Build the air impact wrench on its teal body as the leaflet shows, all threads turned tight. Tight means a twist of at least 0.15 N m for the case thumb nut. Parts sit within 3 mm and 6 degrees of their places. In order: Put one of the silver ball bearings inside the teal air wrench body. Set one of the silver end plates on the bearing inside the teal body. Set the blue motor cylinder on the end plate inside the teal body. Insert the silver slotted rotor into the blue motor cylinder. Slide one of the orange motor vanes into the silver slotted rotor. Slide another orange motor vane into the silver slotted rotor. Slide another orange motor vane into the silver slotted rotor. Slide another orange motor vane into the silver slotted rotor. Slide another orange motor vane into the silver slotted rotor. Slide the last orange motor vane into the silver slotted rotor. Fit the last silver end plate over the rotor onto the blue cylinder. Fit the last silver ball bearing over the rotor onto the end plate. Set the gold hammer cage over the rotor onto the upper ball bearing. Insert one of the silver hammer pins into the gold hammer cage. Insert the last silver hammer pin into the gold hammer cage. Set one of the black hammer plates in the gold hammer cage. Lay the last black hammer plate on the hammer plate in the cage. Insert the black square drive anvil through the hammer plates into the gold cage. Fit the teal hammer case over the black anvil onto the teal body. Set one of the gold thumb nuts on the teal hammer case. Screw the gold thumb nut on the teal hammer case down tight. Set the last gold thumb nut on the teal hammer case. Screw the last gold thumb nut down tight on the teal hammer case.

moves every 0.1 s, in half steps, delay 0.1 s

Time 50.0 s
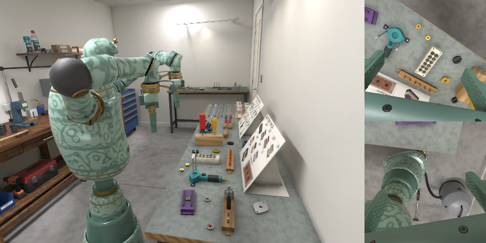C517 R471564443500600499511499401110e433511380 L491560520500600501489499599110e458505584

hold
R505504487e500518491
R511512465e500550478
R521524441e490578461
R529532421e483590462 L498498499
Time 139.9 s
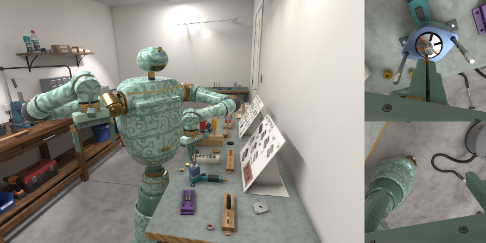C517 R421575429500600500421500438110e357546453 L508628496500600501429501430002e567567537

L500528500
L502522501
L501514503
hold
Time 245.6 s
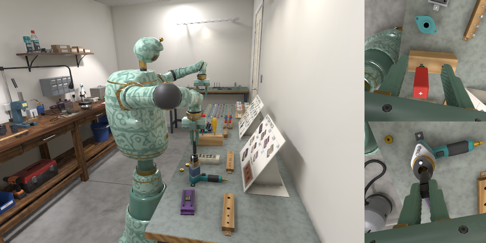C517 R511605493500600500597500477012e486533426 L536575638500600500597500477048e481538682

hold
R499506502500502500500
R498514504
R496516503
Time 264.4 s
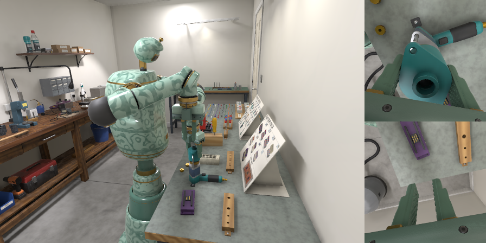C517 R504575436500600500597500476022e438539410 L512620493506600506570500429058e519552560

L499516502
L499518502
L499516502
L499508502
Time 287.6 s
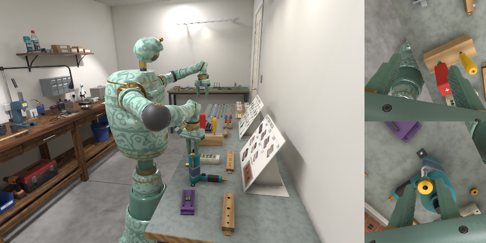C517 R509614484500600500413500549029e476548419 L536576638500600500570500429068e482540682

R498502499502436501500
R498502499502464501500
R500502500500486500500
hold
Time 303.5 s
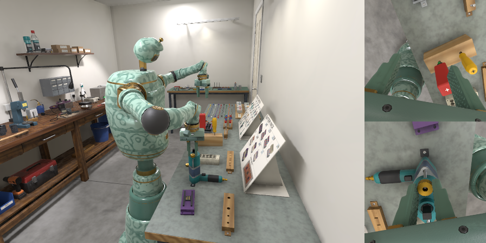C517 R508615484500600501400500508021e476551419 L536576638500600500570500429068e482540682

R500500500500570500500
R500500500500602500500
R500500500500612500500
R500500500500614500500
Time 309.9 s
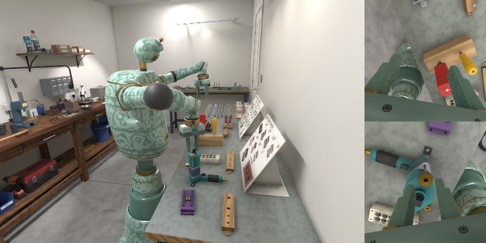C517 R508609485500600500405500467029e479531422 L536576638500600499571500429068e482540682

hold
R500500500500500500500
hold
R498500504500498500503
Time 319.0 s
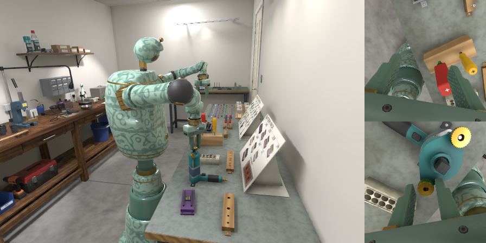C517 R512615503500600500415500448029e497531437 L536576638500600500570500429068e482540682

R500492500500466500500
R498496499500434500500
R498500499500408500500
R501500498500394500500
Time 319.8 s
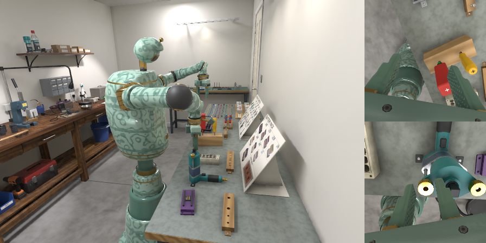C517 R513614502500600501515501401029e496536435 L536576638500600500570500429068e482540682

R498500499499392502500e496524494
R500498500499390502500
R500500500500392500500
R500500500500394500500
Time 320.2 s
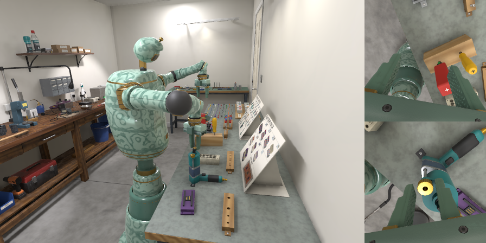C517 R512614502500600500581500442029e495540434 L536576638500600500570500429068e482540682

R498500499500390500500
R500500500500392500500
R498500499500392500500
R500500500500392500500
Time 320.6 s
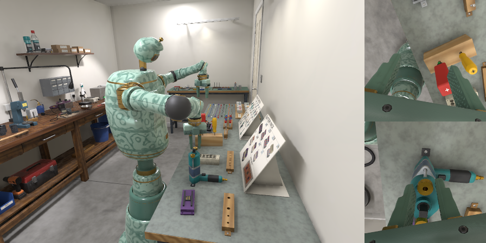C517 R513614502500600500598500518029e495544433 L536576638500600500570500429068e482540682

R500500500500392500500
R500500500500390500500
R498500499500390500500
R498500499500392500500
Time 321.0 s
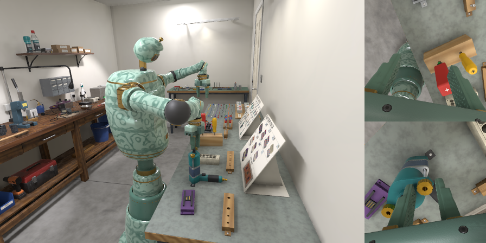C517 R513614502500600500555500584029e494548432 L536576638500600500570500429068e482540682

R498498499500392500500
R500498500500392500500e496526500
R500500500500390500500
R500502500500392500500
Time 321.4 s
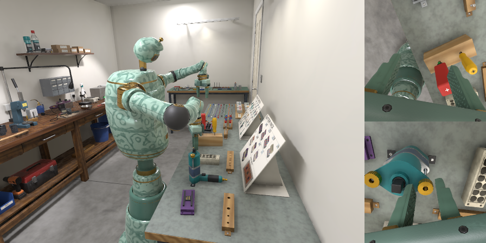C517 R513614502500600500478500597029e493552432 L536576638500600500570500429068e482540682

R498500499500392500500
R498498499500392500500
R500500500500398500500
R499502502500422500500
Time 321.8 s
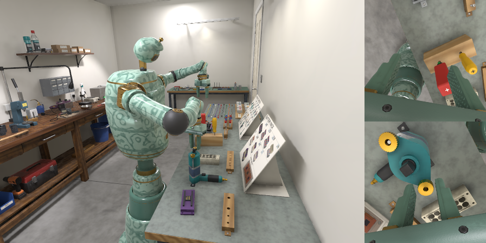C517 R512614502500600501415500552029e492557432 L536576638500600500570500429068e482540682

R500504500500448500500
R498502499500474500500
hold
hold
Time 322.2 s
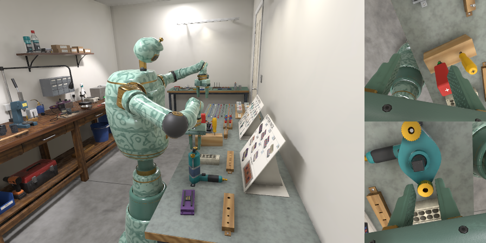C517 R512615502500600501402500521029e491559432 L536576638500600500570500429068e482540682

R500500500500500500471
hold
hold
hold
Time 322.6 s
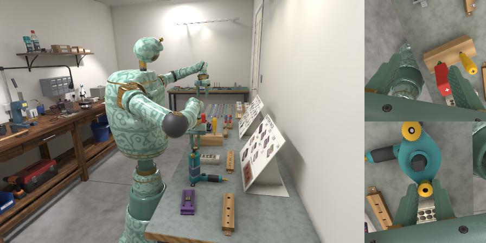C517 R512615502500600501402500521021e491559432 L536576638500600500570500429068e482540682

R500500500500508500500
R500500500500544500500
R500500500500584500500
R500500500500602500500
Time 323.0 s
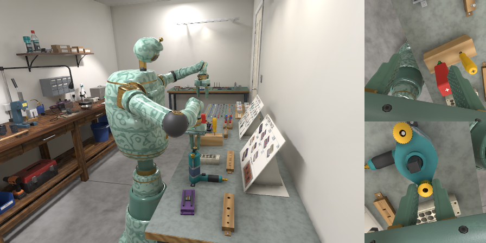C517 R512615502500600501409500542021e491559432 L536576638500600500570500429068e482540682

R500500500498606499500
R500500500498606499500
R500500500501606498500
R500500500501608498500
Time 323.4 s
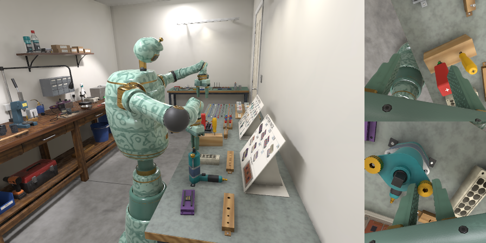C517 R512615502499600500465500594021e493554432 L536576638500600500570500429068e482540682

R500498500500608500500
R500498500500606500500
R500498500498608499500
R501498498498606499500
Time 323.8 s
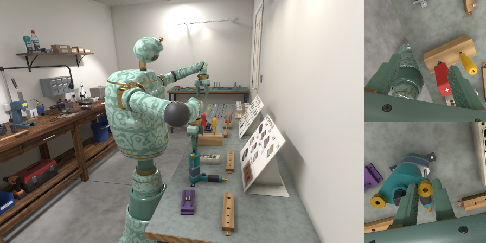C517 R512615503500600500542500591021e493550432 L536576638500600500570500429068e482540682

R501498498501606498500
R501498498501608498500
R501498498500606500500
R501498498500606500500
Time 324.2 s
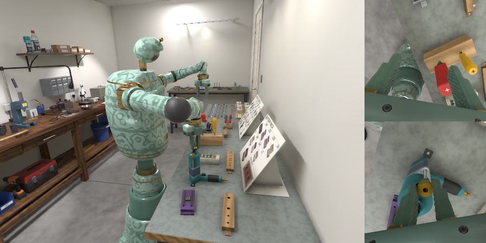C517 R512615503500600501594500534021e494546433 L536576638500600500570500429068e482540682

R501498498498604499500
R500498500498606499500
R498498499500606500500e502486501
R498498499501606498500
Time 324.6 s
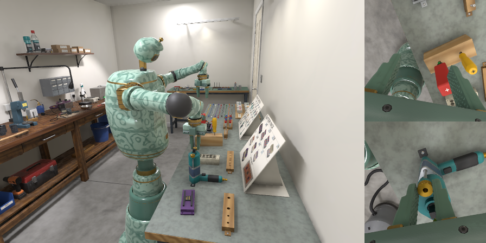C517 R513615503500600500591500458021e495542434 L536576638500600500570500429068e482540682

R498498499500608500500
R498498499500606500500
R498498499500604500500
R498498499500606500500
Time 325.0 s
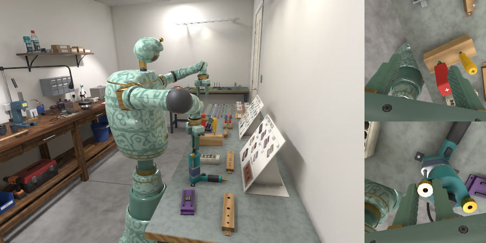C517 R513615502500600500534500406021e496539434 L536576638500600500570500429068e482540682

R497498501500608500500
R497498501500608500500
R497496501500606500500
R497496501501606498500
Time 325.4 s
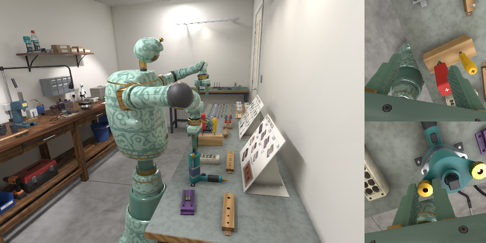C517 R513615502500600500456500410021e497534436 L536576638500600500570500429068e482540682

R499496502501598498500e501486503
R499496502500562500500
hold
hold
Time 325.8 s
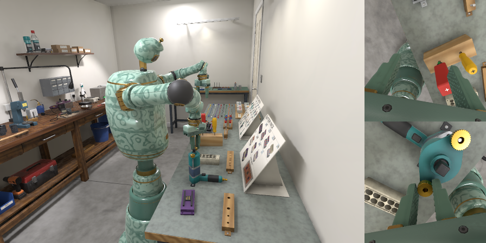C517 R513615502500600500415500448021e497531437 L536576638500600500570500429068e482540682

hold
R499496502500500500510
R499496502500500500508
hold
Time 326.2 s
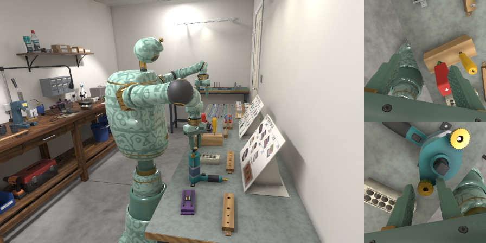C517 R513615502500600500414500448030e497531437 L536576638500600500570500429068e482540682

hold
R498500499502490501500
R498498499500476500500
R500496500500450500500
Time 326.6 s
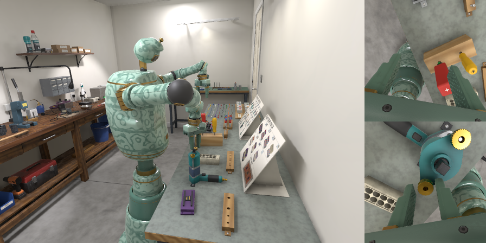C517 R512615502500600500417500444029e497531437 L536576638500600500570500429068e482540682

R500496500500420500500
R500498500500400500500
R498500499500392500500
R498500499500390500500
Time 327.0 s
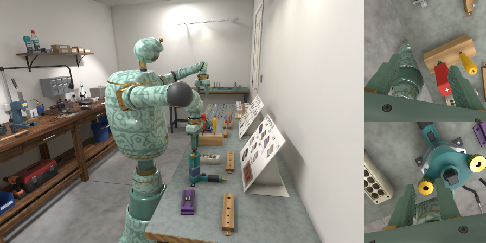C517 R513614502500600500464500407029e496534436 L536576638500600500570500429068e482540682

R498500499500392500500
R500500500500392500500
R500500500498390499500
R500500500498390499500
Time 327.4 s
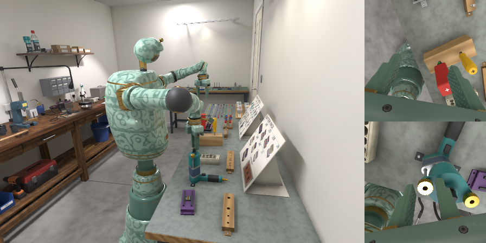C517 R513614502500600501543501410029e495538434 L536576638500600500570500429068e482540682

R498500499499392502500
R498500499499392502500e496528495
R500500500500390500500
R500500500500390500500
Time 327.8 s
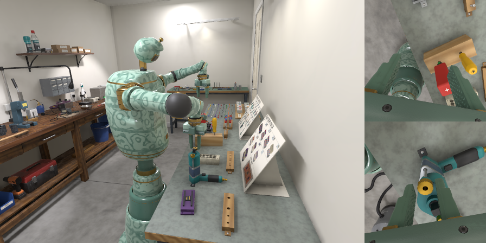C517 R512614502500600500595500468029e495542433 L536576638500600500570500429068e482540682

R500500500500392500500
R500500500500392500500
R498498499500392500500
R498498499500390500500
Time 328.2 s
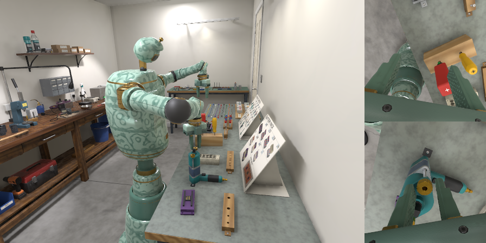C517 R513614502500600500589500546029e494547432 L536576638500600500570500429068e482540682

R498500499500392500500
R500500500500392500500
R500500500500392500500
R500500500500390500500
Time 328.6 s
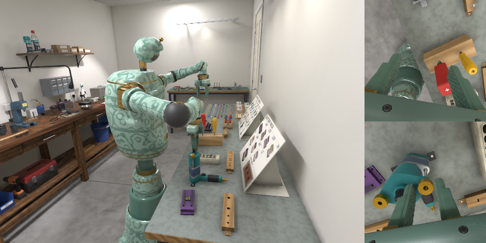C517 R513614502500600500528500596029e493550432 L536576638500600500570500429068e482540682

R500500500500390500500
R498500499500392500500
R498500499500392500500
R500498500500390500500
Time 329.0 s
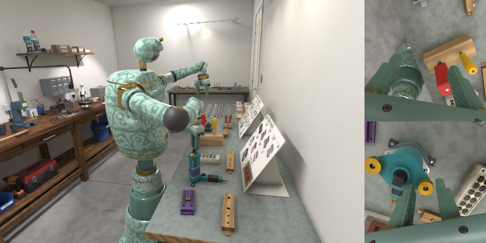C517 R512614502500600500450500586029e492554432 L536576638500600500570500429068e482540682

R499500502500392500500
R499500502500408500500
R498502499500436500500e496520503
R498504499500464500500
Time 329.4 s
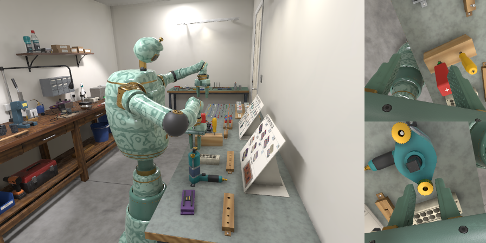C517 R513614502500600501405500532029e491558432 L536576638500600500570500429068e482540682

hold
R500500500
R500498500500500500500
R500498500500500500471
hold
